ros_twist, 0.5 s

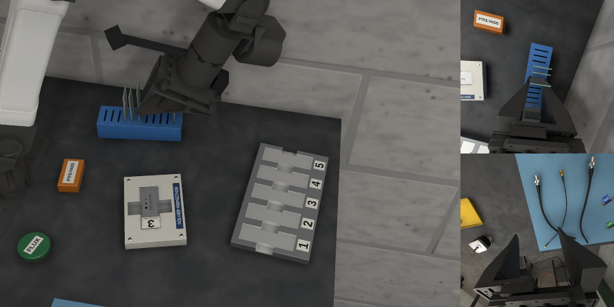R 398 -295 116, -7 -1 -100, 0 100 -1, 75. L 234 447 60, -42 -4 -91, -14 99 2, 25. Camera 443 -246 711, -7 69 -73, 99 15 5

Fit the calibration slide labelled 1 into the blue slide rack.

right_twist: {linear: {x: 0.000, y: 0.000, z: 0.000}, angular: {x: 0.00, y: 0.00, z: 0.00}}
right_gripper: {position: 0.075}
left_twist: {linear: {x: 0.000, y: 0.001, z: -0.028}, angular: {x: -0.02, y: 0.00, z: 0.00}}
left_gripper: {position: 0.023}
